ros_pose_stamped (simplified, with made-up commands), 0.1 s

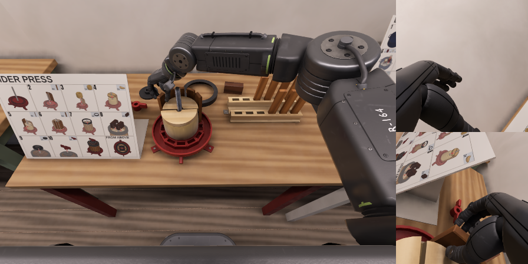R 554 123 183, 1 2 -100, 46 89 2, 28, tips 13 19 105, 20 60 105, 6 60 106, -8 34 55, -18 33 50. L 451 405 419, 55 -27 -79, -71 34 -62, 81, tips 13 10 103, 18 -89 104, 3 -90 105, -11 -90 102, -24 -88 86. Base. Head 0 54. Camera 126 2 583, 58 0 -82, 0 -100 0
right_pose: {position: {x: 0.5544, y: 0.1234, z: 0.1834}, orientation: {x: 0.237, y: 0.971, z: 0.011, w: 0.002}}
right_gripper: {position: 0.0281}
right_thumb: {thumb_x: 0.0129, thumb_y: 0.0192, thumb_z: 0.1049}
right_index: {index_x: 0.0199, index_y: 0.0599, index_z: 0.1054}
right_middle: {middle_x: 0.0055, middle_y: 0.0599, middle_z: 0.1057}
right_ring: {ring_x: -0.0080, ring_y: 0.0339, ring_z: 0.0554}
right_little: {little_x: -0.0178, little_y: 0.0327, little_z: 0.0496}
left_pose: {position: {x: 0.4507, y: 0.4047, z: 0.4192}, orientation: {x: -0.505, y: 0.799, z: -0.276, w: 0.172}}
left_gripper: {position: 0.0806}
left_thumb: {thumb_x: 0.0126, thumb_y: 0.0103, thumb_z: 0.1033}
left_index: {index_x: 0.0177, index_y: -0.0890, index_z: 0.1043}
left_middle: {middle_x: 0.0034, middle_y: -0.0895, middle_z: 0.1053}
left_ring: {ring_x: -0.0105, ring_y: -0.0901, ring_z: 0.1021}
left_little: {little_x: -0.0237, little_y: -0.0879, little_z: 0.0857}
base: {forward: 0.0000, left: 0.0000, turn_left: 0.000}
head: {pan: -0.002, tilt: 0.950}

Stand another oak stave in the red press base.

right_pose: {position: {x: 0.5566, y: 0.1165, z: 0.2106}, orientation: {x: 0.241, y: 0.970, z: 0.010, w: 0.001}}
right_gripper: {position: 0.0272}
right_thumb: {thumb_x: 0.0130, thumb_y: 0.0191, thumb_z: 0.1049}
right_index: {index_x: 0.0199, index_y: 0.0589, index_z: 0.1054}
right_middle: {middle_x: 0.0055, middle_y: 0.0589, middle_z: 0.1057}
right_ring: {ring_x: -0.0080, ring_y: 0.0340, ring_z: 0.0555}
right_little: {little_x: -0.0177, little_y: 0.0326, little_z: 0.0497}
left_pose: {position: {x: 0.4506, y: 0.4047, z: 0.4192}, orientation: {x: -0.505, y: 0.799, z: -0.276, w: 0.173}}
base: {forward: -0.0001, left: -0.0001, turn_left: 0.000}
